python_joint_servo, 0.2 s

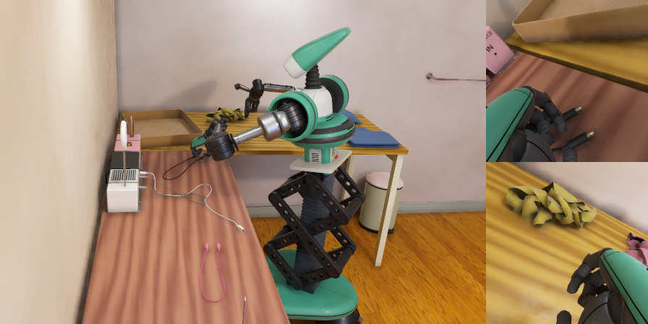R joints 70 63 -62 116 41 -99 106, 528 -311 131, 14 8 -99, 50 -86 0, 12, tips 17 28 106, 18 66 108, 6 44 74, -10 40 66, -21 39 59. L joints 68 41 -78 105 32 -68 81, 549 79 16, 2 -18 -98, -99 -13 1, 12, tips 17 -28 106, 18 -66 108, 6 -43 74, -10 -40 66, -21 -39 60. Torso joints 216. Base. Camera -614 1887 893, 42 -82 -38, -87 -48 7
right.servo_j([1.215, 1.105, -1.081, 2.022, 0.708, -1.726, 1.853])
right.gripper.move(0.012)
right.move_thumb(0.017, 0.028, 0.106)
right.move_index(0.018, 0.066, 0.108)
right.move_middle(0.006, 0.044, 0.074)
right.move_ring(-0.010, 0.040, 0.066)
right.move_little(-0.021, 0.039, 0.059)
left.servo_j([1.180, 0.716, -1.355, 1.835, 0.553, -1.185, 1.410])
left.gripper.move(0.012)
left.move_thumb(0.017, -0.028, 0.106)
left.move_index(0.018, -0.066, 0.108)
left.move_middle(0.006, -0.043, 0.074)
left.move_ring(-0.010, -0.040, 0.066)
left.move_little(-0.021, -0.039, 0.060)
torso.move(0.216)
base.move(0.000, 0.000, 0.000)

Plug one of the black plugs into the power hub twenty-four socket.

right.gripper.move(0.011)
right.move_index(0.017, 0.066, 0.108)
left.servo_j([1.165, 0.699, -1.360, 1.817, 0.526, -1.187, 1.436])
